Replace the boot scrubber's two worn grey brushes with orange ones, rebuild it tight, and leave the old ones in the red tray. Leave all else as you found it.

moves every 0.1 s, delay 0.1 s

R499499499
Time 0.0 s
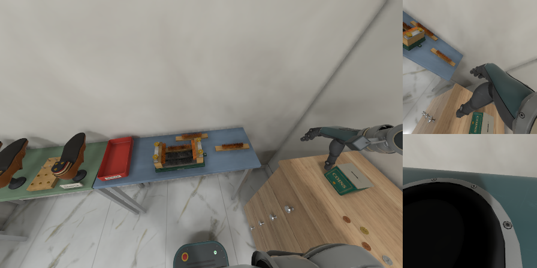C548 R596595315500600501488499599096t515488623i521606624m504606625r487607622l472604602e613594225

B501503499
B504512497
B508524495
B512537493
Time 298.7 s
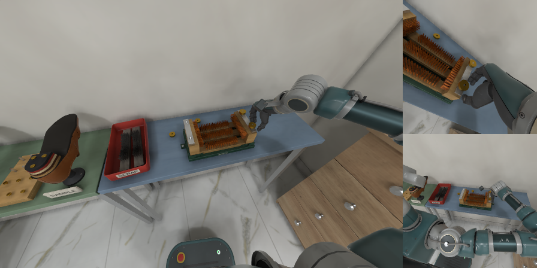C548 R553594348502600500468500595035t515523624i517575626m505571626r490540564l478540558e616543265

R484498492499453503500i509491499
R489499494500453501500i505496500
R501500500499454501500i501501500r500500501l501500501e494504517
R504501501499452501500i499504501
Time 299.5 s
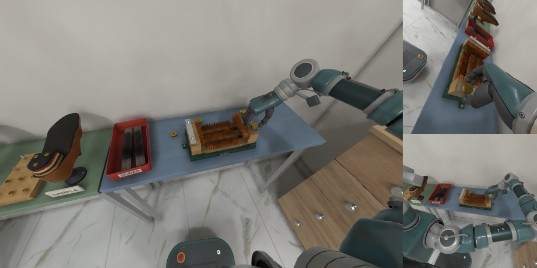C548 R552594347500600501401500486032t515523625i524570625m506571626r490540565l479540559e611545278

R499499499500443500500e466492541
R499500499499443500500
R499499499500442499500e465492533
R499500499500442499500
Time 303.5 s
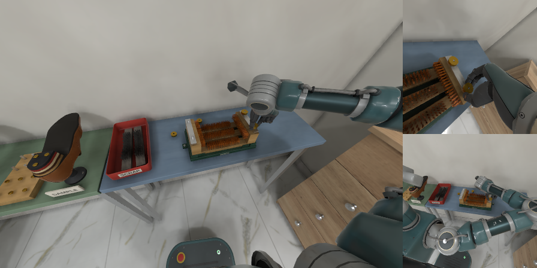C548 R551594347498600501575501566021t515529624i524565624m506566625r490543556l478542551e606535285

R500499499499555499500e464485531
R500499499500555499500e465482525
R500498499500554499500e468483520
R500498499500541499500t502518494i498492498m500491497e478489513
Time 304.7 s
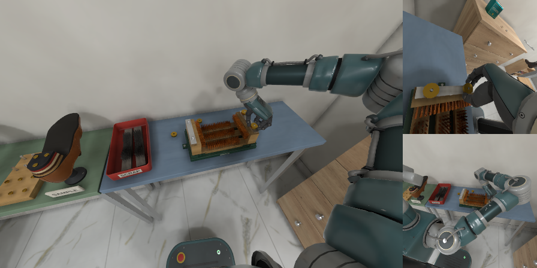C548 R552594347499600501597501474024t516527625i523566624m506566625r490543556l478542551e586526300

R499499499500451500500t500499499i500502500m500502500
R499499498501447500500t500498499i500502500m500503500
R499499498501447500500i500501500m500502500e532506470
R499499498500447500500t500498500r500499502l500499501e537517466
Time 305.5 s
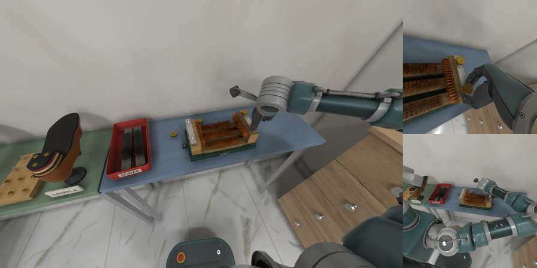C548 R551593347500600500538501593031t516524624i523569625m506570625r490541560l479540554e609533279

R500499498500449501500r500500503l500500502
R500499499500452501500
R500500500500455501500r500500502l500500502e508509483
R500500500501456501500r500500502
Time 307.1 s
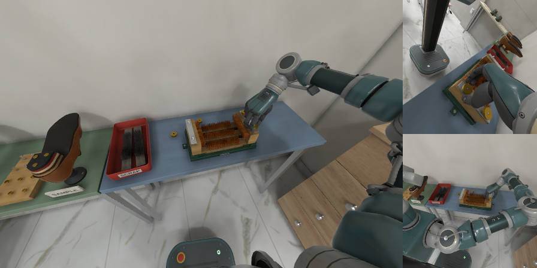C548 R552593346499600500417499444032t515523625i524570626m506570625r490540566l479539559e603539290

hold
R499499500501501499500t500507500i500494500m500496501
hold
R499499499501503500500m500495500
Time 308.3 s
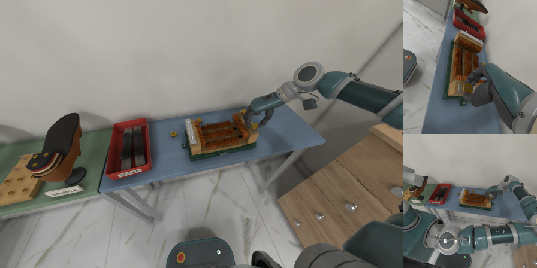C548 R552593347500600500403500526021t514529624i524565625m506565625r490540561l479540555e614542274

R498499498501545500500t504519494i498490497m499493497l500500498
R498498499501543500500t504517495i498491498r500501497l500501498
R498498499500543500500l500501498
R499498499500544500500i499491497
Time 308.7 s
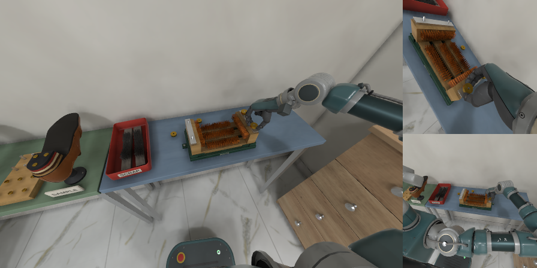C548 R551593347500600500438500578022t514528624i524565626m505565625r491541558l479540553e618543264

R499499499500544499500t503516495m501494497r499501499l500501499
R499499499500546499500m501494498
R499498500500549499500t503517495r499501499l500501499
R499498500500551499500t504520494i498489497m499491497r500502499
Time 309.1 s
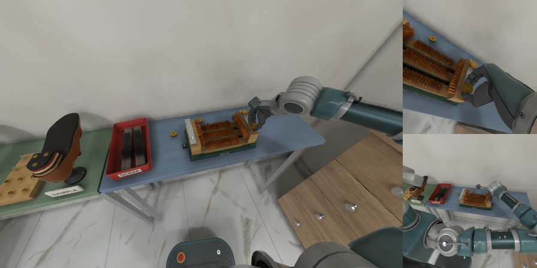C548 R551593346499600500497500600022t514529624i524565625m506566625r490542557l478541551e617541266

R499498500500551499500t505522493m499490496
R499498500500537499500t505521493
R499498500500517499500
Rt505520494m500491497
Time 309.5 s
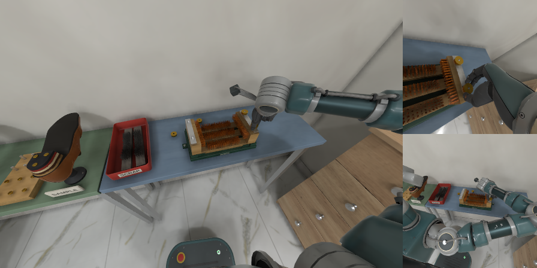C548 R551593346498600501553500585021t514529624i524565625m506566625r490543556l478542551e609534279

hold
hold
Rt503518494i498490497m500493497
R500498499500499499500t502512497i499494498m500495498
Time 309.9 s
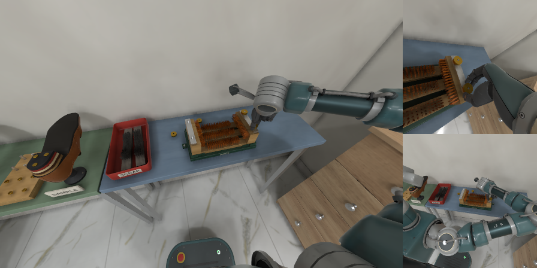C548 R551593347499600500554500584021t515529624i524565625m506565625r490543556l478542551e608534280

R500498499500495499500t501503500i500498500m500499500
R499498499500486499500t500499500i500501500m500501500
R499499499500469500500t500499500i500501500m500502500
R499499499499454500500t500499500i500502500m500502500e524519464
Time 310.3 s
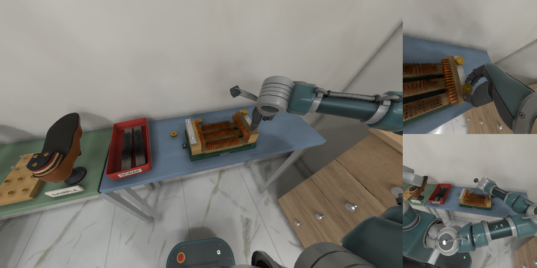C548 R552593347500600500541500591025t515526625i524566626m506566625r490543556l478542551e610535279

R500500498500450500500t500498500i500503500m500502500
R499500498500451500500t500497500i500504500m500504500
R499500499500454501500m500502500r500499502l500499501
R499499499500456501500m500501500r500498504l500498504
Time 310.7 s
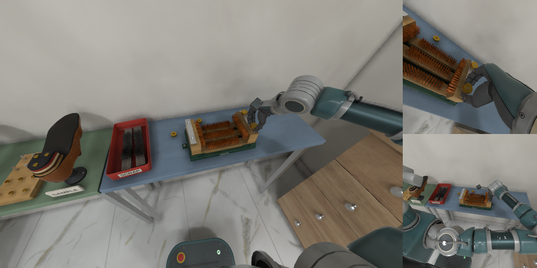C548 R551593347501600500473501596031t515524625i524570626m506570625r490543556l478542551e617543267

R500500499500457501500r500497505l501497504
R500500499501457500500r500499506l501499505e497498506
R500500499501455500500r500499504
R499499499500453500500r500500504l500500503e491500522
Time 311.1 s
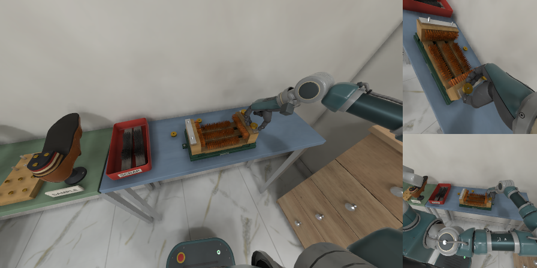C548 R552593347501600500423500564032t515523625i524571626m506570625r490541562l479539556e618544265

R499500498500450500500
R499500499500446500500r500500502l500500502
R499499499500445500500i499500500e476493541
R498499499500444500500
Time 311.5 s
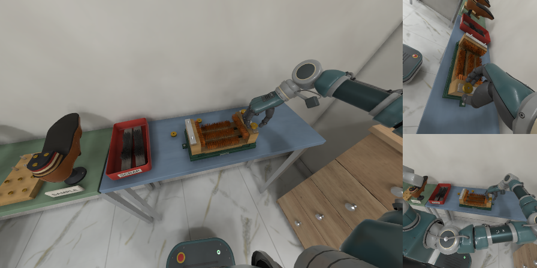C548 R552593347501600501400501496032t515523625i524571626m506570625r490540565l478539559e613544276

R499499499500444500500
R499500499500444500500e467495538
R499500499500445499500e465491536
R499499499500445499500
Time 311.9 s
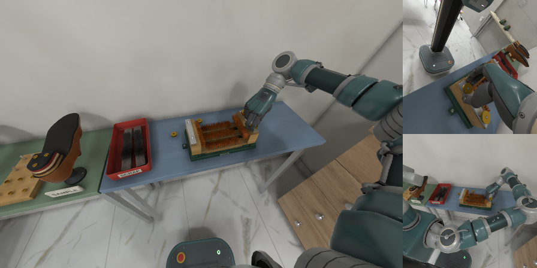C548 R552593347499600502433501426032t515523625i523571626m506570625r490540566l478539559e601542292

R500499499500445499500e470494525
R500500499500445499500e474489518
R500499498500456498500e480486512
R500498498500477498500
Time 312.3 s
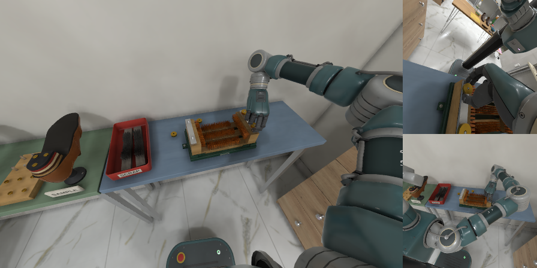C548 R552593347498600501503501400032t515523625i523571626m506570625r490540566l478539559e589538302

R500499499
hold
hold
hold
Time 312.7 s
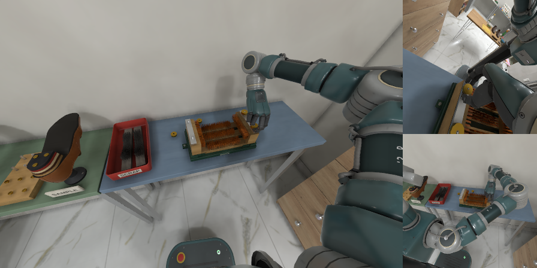C548 R552593347500600501515501401032t515523625i523571626m506570625r490540566l478539559e586536303

Rt500504500i500496500m500497500
R499500498500501500500t500506500i500494500m500495500
R499500498500503501500i500494500
R499500498500507501500t500503499i500499499m500500499
R499500499500518500500t501511497i500497499m500498499r500500499l501500499
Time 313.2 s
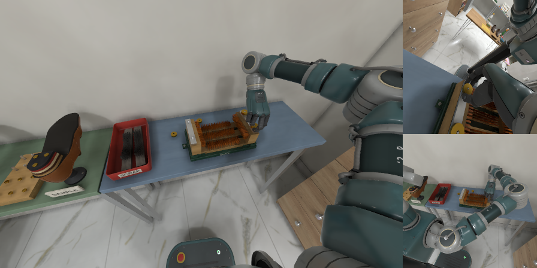C548 R552593347499600501513501401025t515526625i523566626m506566625r490540566l478539559e587536303

R499500498500530499500t502519494i499493497m500494497r500500497l501500497
R500500498501543500500t502523493i499490497m500491497e517502488
R500499498501552500500t503521493r500500497l501500497
R499499498500556500500t503522493i499490497m500491497r500500497l500500498
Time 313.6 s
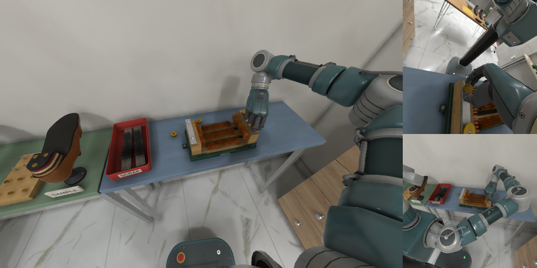C548 R552594346500600501474501403021t514529624i524565625m506566624r490540563l479539557e591537300

R499499498500557500500l500500498e532505469
R499499498500557501500r500500497l500500498
R499499497500558501500l500501498e534506458
R499499498500558500500t505522493r500501497l500501498
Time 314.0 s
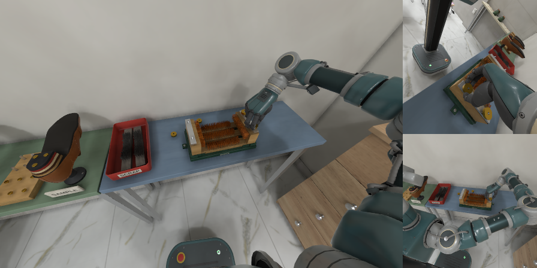C548 R552593347501600501413501451021t514529624i524564625m506566624r490540560l479539554e604539288

R498499498500557500500e526505458
R498499498501553500500
R498499498501549500500m499490496r499501499l500501499
R498499498501547501500
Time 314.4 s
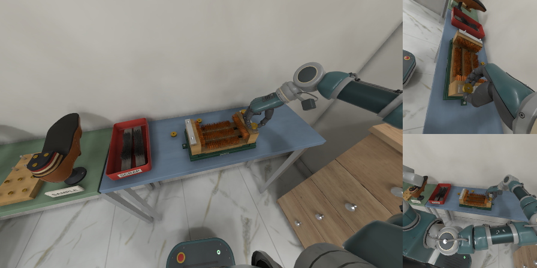C548 R552593347501600500404501528021t514529624i524564625m506566625r490541558l479540552e614541272

R498499498501545501500
R498499498500543500500t506521493r500501499l500501499
R498499499500543500500e502504496
R498499499500544499500
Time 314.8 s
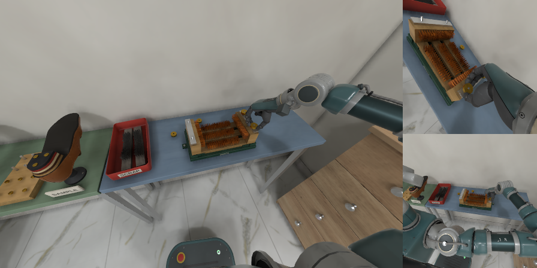C548 R551594347499600500440500580021t513530624i525564625m505566625r490542557l478542551e618544264

R499499499501546499500t509521493i497491498m500489496r500501499e495500513
R498499499501549499500
R499499500500553500500
R500499500500556500500
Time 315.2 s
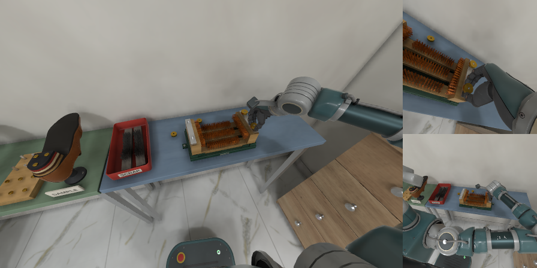C548 R551594346499600500500500600020t512530624i524564625m505567625r490543556l478542551e616543269

R500499500500557500500t511520493i497490497m500488495e471479543
R501499499500558499500e464476544
R500499499500558499500
R499499500499558499500t515521493m500490496e462487538
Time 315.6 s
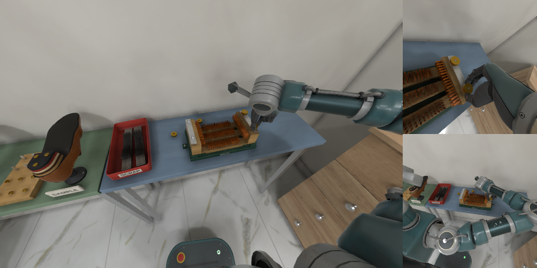C548 R552594347498600500571501570020t510530623i524564625m506565624r490543556l478542551e605535286

R499499500499558500500e463484531
R499499500500555500500t512520494m500494498e465479523
R499499500500537500500t513520494
R499499500500517500500m499493497
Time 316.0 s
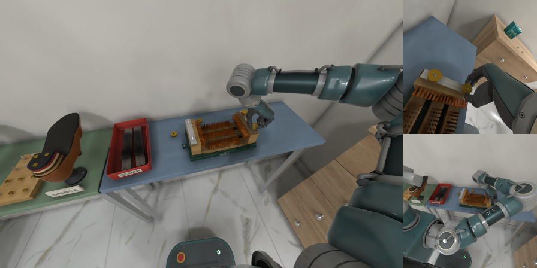C548 R552594346499600501600501498020t510530623i523565625m507564624r490543556l478542551e590528298

R499499500t516518495i498491497
Rt516516496m500494498
Rt512512497i498493498m500497499
R500499503500496501500t503504499i500496499m500500501
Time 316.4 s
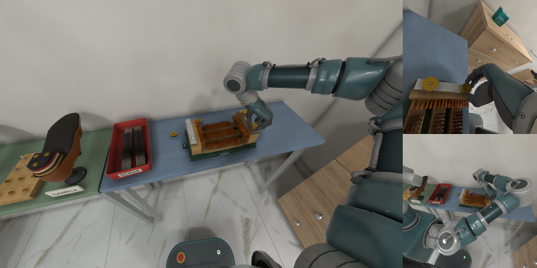C548 R551594346500600500599500484018t510531624i524566626m506561623r490543556l478542551e588527300

R499499503500491501500t498499500i501500500m500502500
R499499503501492501500t499499500i501500500m500502500e503496496
R499498502t500498500i500501500m500503500
R498491501500498501500t501498500i500502500m500503500
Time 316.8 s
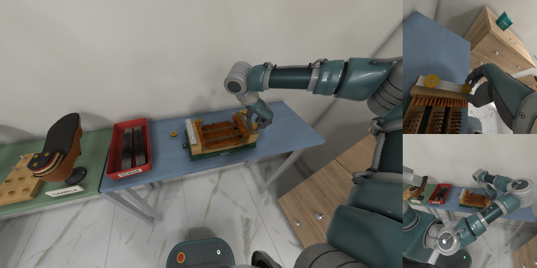C548 R552593347500600500600500492021t507529624i524567626m506563623r490543556l478542551e588527299

R496482502500497501500t502494500i500505500m500505500r500500501l500499501
R487479506500487501500t505493501m501508501r500498504l500498503
R476483512500474500500t505495501m501506502r500497505l501498505
R463490521500460500500t504498500m500502501r500498506l501497504e488492505
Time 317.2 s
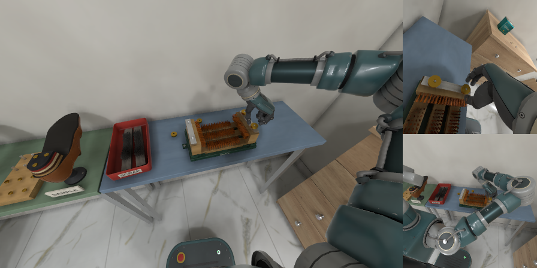C548 R550588348499600500600501500032t510523624i524571626m506570624r490542557l478541552e588524298

R454497527501451500500t503500500i499500500l501499505e487495507
R450504529501446500500m500499500e491501507
R449510529500444500500r500500502e494507508
R449516530500444501500r500500502l500500502e496513509
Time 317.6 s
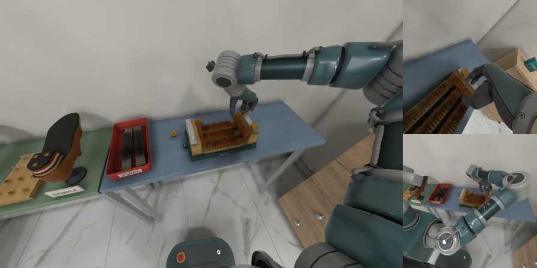C548 R533586358499600500580500561036t514521624i524572626m506572625r490540563l479539558e583522301

R449522530501444501500r500500502e496518510
R451529528501446501500r500500502e495523512
R453534527501448501500e492527514
R457539525501453501500e488530516
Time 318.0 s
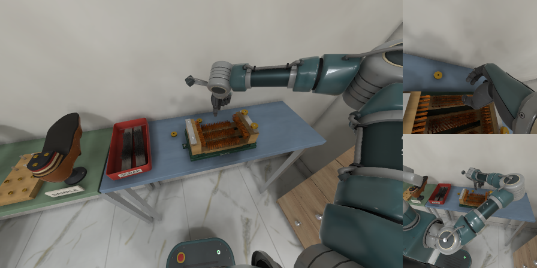C548 R512595370500600499513501599036t515522624i523572626m506572625r490540565l478539560e579528305

R463541522501458501500e485532516
R473534515501469502500e486527513
R483525509501480502500
R492513504501491501500
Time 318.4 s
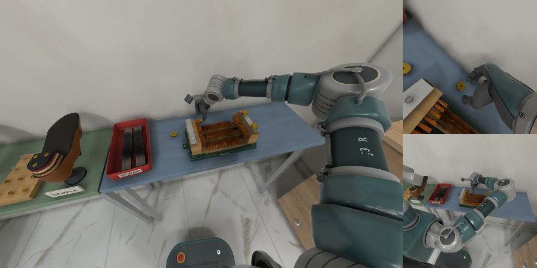C548 R497610379501600500456501590036t515522624i523572626m506572625r490540566l478539560e573539311

hold
hold
R499500499
R499501499500501500500
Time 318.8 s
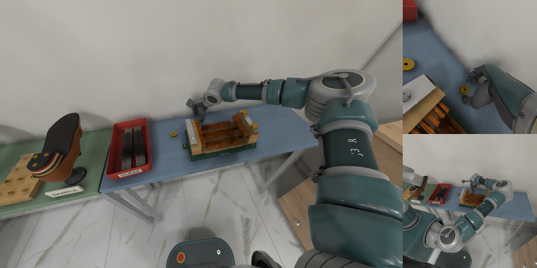C548 R495613381500600501448500586036t515522624i523572626m506572625r490540566l478539560e572542313

R499502499500513500500
R500504500500525500500
R499509500500523500500
R499514499500513500500
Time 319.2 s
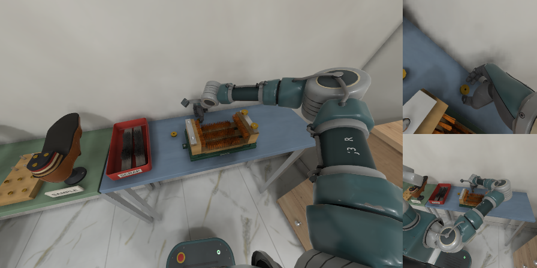C548 R495615381500600500468500595036t515522624i523572626m506572625r490540566l478539560e570541313

R500512499500506500500
hold
hold
hold
Rt500505500i500494500m500495500
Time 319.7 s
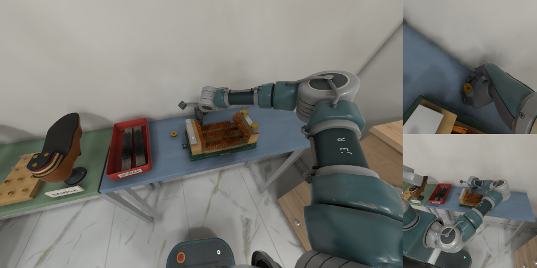C548 R495619381499600500476500597036t515522624i523572626m506572625r490540566l478539560e568543314

Rt500511500i500488500m500490500
Rt500503500i500498500m500499500
R498499498t501507499i500497499m500498499r500500498l500500498
Rt502512497i499495498m500496498r500500497l501500497
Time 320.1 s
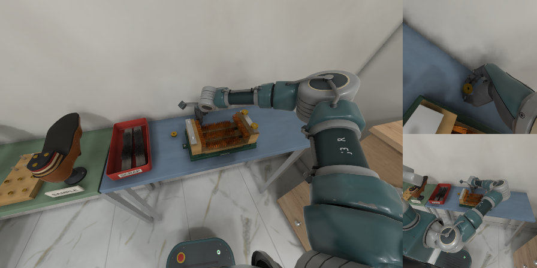C548 R495618381499600500476500597026t515526625i524566626m506567625r490540566l478539560e568543314

Rt502513496i499493498m500494498r500500497
Rt501513496i499491498m500493498r500500497l501501497
R499497499501499500500r500500497
R499485499501498500500r500500497l500500498e501490498
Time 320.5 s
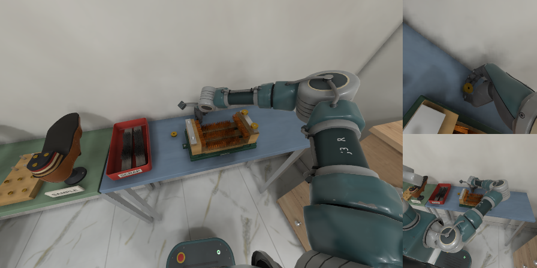C548 R495618381499600500476500597022t515529624i524565626m507566625r490540562l479540556e568543314

R499471497500494500500r500500497l500500498
R497459492500481500500
R495455486500467500500i499493498r500501497l500501498
R494460484500460500500
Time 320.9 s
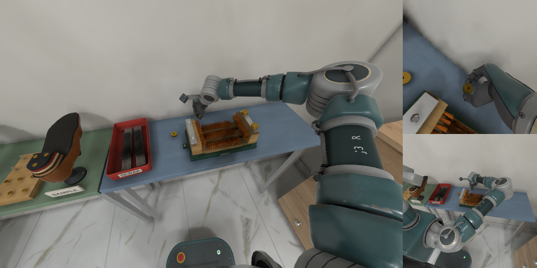C548 R494606379500600501458499591022t515529624i524565626m507566625r490540559l479540554e571538312

R493470483500458500500
R493477484500457500500r499501499l500501498
R493481483500455500500
R493483481500453500500
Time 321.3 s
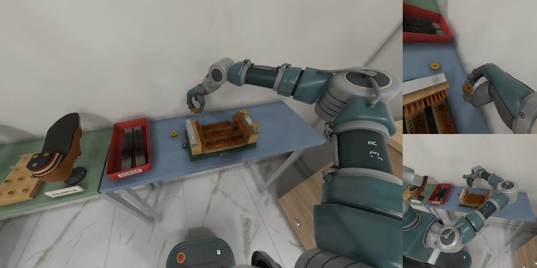C548 R492594373500600501414499552022t515529624i524565626m507566625r490541557l478541551e577539310

R492485480499449500500m499493498r500502499
R491485479499445500500
R490488478500443500500e459507517
R491490477500442500500e454500515
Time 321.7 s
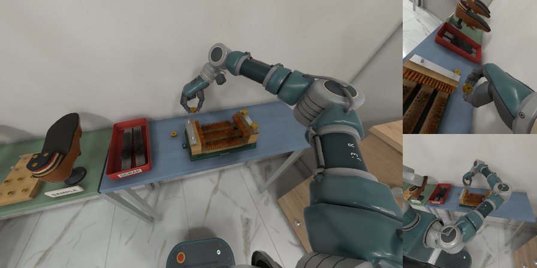C548 R489587365499600501402500480022t515529624i524565626m506566625r490543556l478542551e570547314

R491492477500442500500e450499513
R491496477500442499500e446499511
R492503480500451499500e453501508
R494508485499465498500e467503503
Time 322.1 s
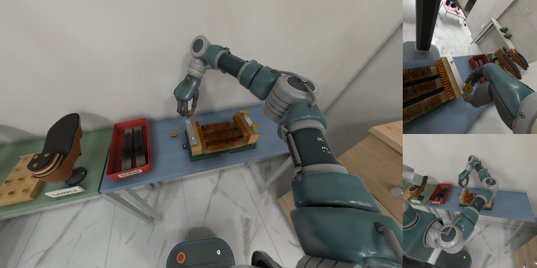C548 R485585356498600501447500415022t515529624i524565626m506566625r490543556l478542551e552547319

R498509491500480498500
R499506496500491499500
R500502498
hold
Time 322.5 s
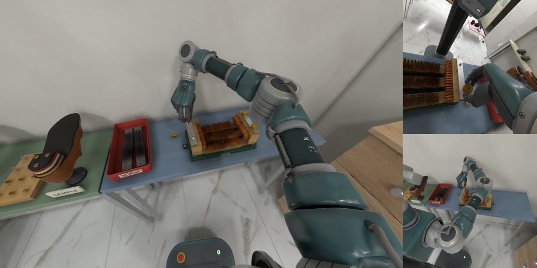C548 R485589353499600500470500404022t515529624i524565626m506566625r490543556l478542551e544548320

hold
hold
hold
R499500498
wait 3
R500500499
R501501498
R501504498
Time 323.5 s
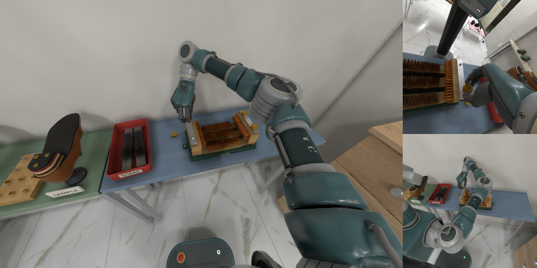C548 R485589353499600500470500405022t515529624i524565626m506566625r490543556l478542551e544548320

R500506498
R499506499
R499505499
R500505498
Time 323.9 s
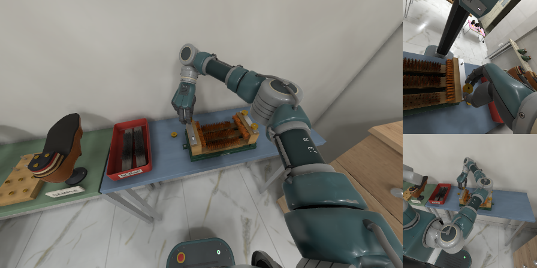C548 R485591353499600500470500405022t515529624i524565625m506566625r490543556l478542551e544550320

R500504498
hold
R499501498
hold
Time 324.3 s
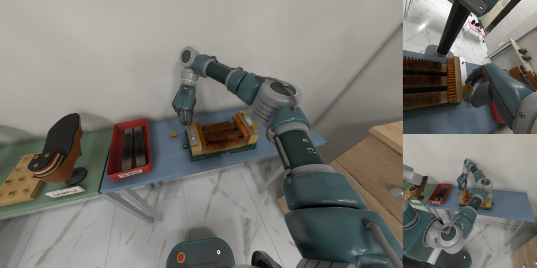C548 R485593353499600500470500405021t514528624i524564625m506566625r490543556l478542551e545551320

hold
R499500498500505500500t502517496i498493498m500492497
R499500498500511500500t502518495i498492498
R499499498500520500500t503519495
R498500499500530500500e528500496
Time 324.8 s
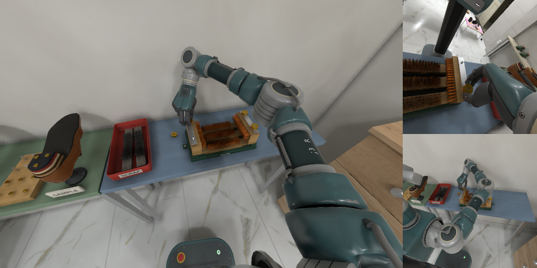C548 R485593352499600500463500407021t514528624i523563625m506565625r490543556l478542551e547551320

R498500499500542500500t503518495
R499499498501550500500t502516496i499493498
R499500498500553500500t502514496m500493497e551496484
R499500499500554500500t502513497i499494498m500494498
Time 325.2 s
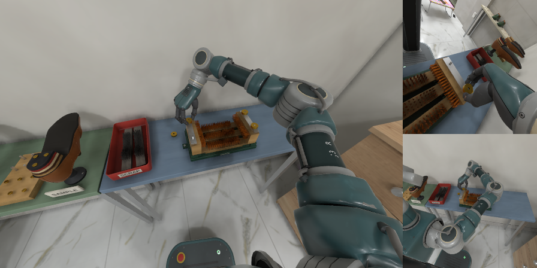C548 R485592353500600501420500440021t515528624i523564625m506565625r490543556l478542551e563551317

R499500499500553500500t502512497i499495498
R499500499500550501500m500495498e529475483
R499499499500533501500
Rt502515496i499494498m500493497
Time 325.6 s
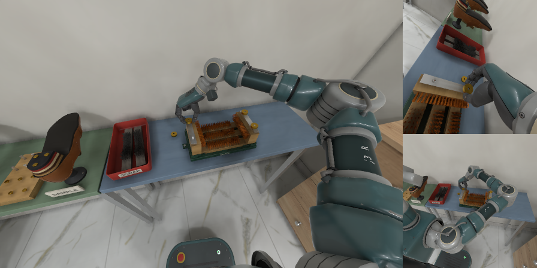C548 R484592353500600500401500510021t514528624i523564625m506565625r490543556l478542551e578544310

R498500499500503500500t503517495i499492498m500491497
Rt503518495i499491498
Rm500491497
R499500499501499500500t502515496i499494498m500493497
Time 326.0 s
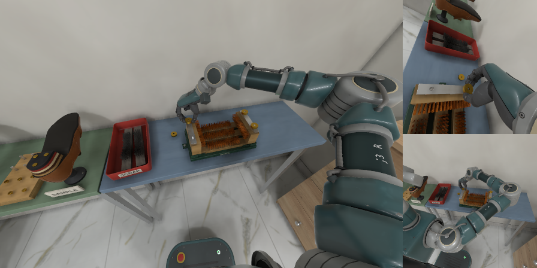C548 R484592352499600500403499523021t514529624i524563625m506565625r490543556l478542551e579541309

R499501499501496500500t501506499i499498499m500497499
R499502499500490500500t500499500i500501500m500501500
R499502499500474499500t500499500i500501500m500501500e489525509
R499502499500459499500t500498500i500502500m500502500
